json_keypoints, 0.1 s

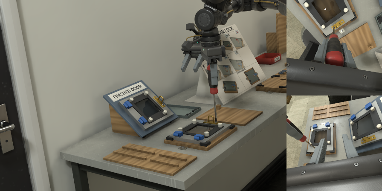R 523 -159 194, 33 77 -54, 92 -39 0, 38. L 439 -44 173, 0 -2 -100, 23 -97 2, 30. Base. Camera 395 1465 560, 18 -95 -27, -98 -16 -11
{"right": {"points": [483.2, -252.2, 258.9, 496.3, -148.0, 193.9, 550.0, -170.9, 194.2]}, "left": {"points": [439.5, -41.7, 293.1, 445.0, -68.6, 173.6, 433.5, -19.9, 172.6]}, "base": [0.0, 0.0, 0.000]}

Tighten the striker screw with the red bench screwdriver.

{"right": {"points": [483.8, -252.5, 258.7, 496.8, -148.3, 193.7, 550.5, -171.2, 193.9]}, "left": {"points": [441.8, -42.4, 290.9, 437.0, -55.1, 171.3, 442.7, -35.8, 170.7]}}
